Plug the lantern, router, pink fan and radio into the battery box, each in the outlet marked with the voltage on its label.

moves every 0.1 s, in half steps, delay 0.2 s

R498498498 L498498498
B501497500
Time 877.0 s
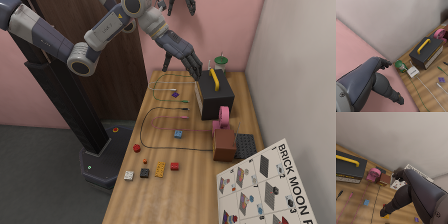C546 R506587379500600500594500465096t515488623i521606624m504606625r487607622l472604602e419581398 L512578494503600495403504525096t515512623i521394624m504394625r487393622l472396602e438589509

B503488500
R495500497 B506476500
B509464500
B512455500
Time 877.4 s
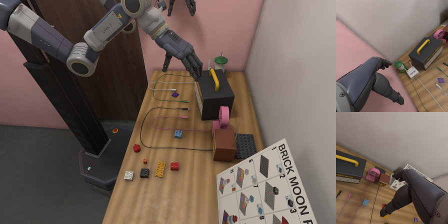C546 R506587377500600499594500465096t515488623i521606624m504606625r487607622l472604602e419581395 L512579491503600494403504525096t515512623i521394624m504394625r487393622l472396602e438588506

B514447500
B515442500
B516440500
B516440500
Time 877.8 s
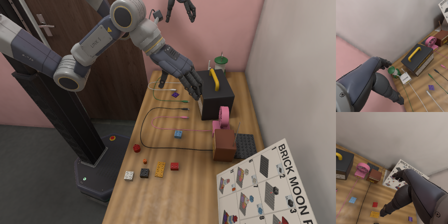C546 R503587357500600500594500465096t515488623i521606624m504606625r487607622l472604602e417581376 L510578471503600495403504525096t515512623i521394624m504394625r487393622l472396602e437588487

B515442500
B514446500
B513452500
B510461500
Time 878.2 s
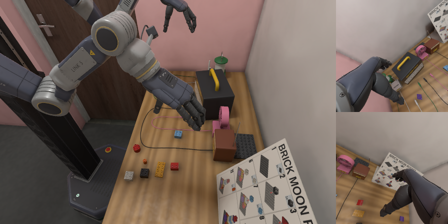C546 R501587327500600500594500465096t515488623i521606624m504606625r487607622l472604602e414581348 L507578441503600495403504525096t515512623i521394624m504394625r487393622l472396602e434589459

B507471500
B505482500
hold
hold
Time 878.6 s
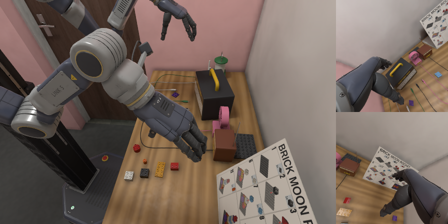C546 R499587309500600500594500465096t515488623i521606624m504606625r487607622l472604602e412581330 L505578423503600495403504525096t515512623i521394624m504394625r487393622l472396602e432589441

hold
hold
hold
hold
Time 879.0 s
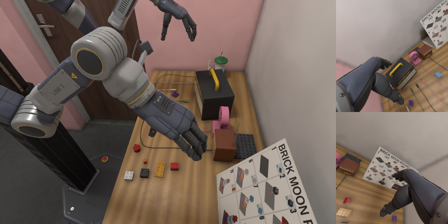C546 R499587311500600500594500465096t515488623i521606624m504606625r487607622l472604602e412581328 L505579425503600494403504525096t515512623i521394624m504394625r487393622l472396602e432589439

hold
L496498501
hold
hold
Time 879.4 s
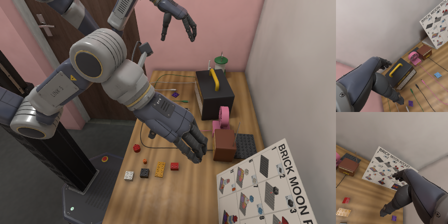C546 R499587309500600500594500465096t515488623i521606624m504606625r487607622l472604602e412581328 L505578424503600495403504525096t515512623i521394624m504394625r487393622l472396602e432589439

R498500498
R497508496e502508500 L497508496e502508500
R495522497e502522500 L497522496e502522500
R496536499e500536500 L498536498e500536500
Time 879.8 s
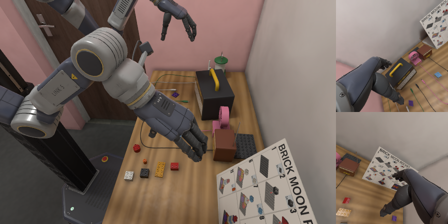C546 R499587310500600500594500465096t515488623i521606624m504606625r487607622l472604602e412581328 L505578424503600495403504525096t515512623i521394624m504394625r487393622l472396602e432589439

R498546500e498542498 L498546500e496544499
R498550500e498544498 L498548500e495544497
R498542498e500540500 L498540498e500542498
R498540498e502538500 L495538497e500540498
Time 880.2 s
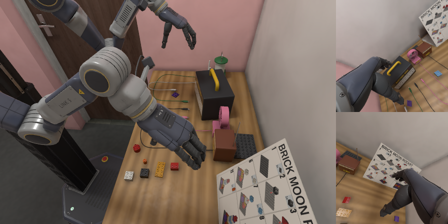C546 R499595310500600500594500465096t515488623i521606624m504606625r487607622l472604602e411588328 L505586424503600495403504525096t515512623i521394624m504394625r487393622l472396602e431596439

R498538498e502538500 L496536499e500538500
R496536499e502538500 L498534498e502538502
R496534499e504538499 L498534498e504538501
R498536498e502538500 L498538498e502540500
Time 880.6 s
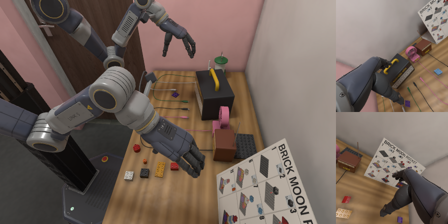C546 R499606310500600500594500465096t515488623i521606624m504606625r487607622l472604602e411597328 L505597424503600495403504525096t515512623i521394624m504394625r487393622l472396602e430605439

R498536498e502538500 L498536498e502538500
R498528498e506534501 L496528499e509534503
R498514498e508522501 L496512499e511520504
hold
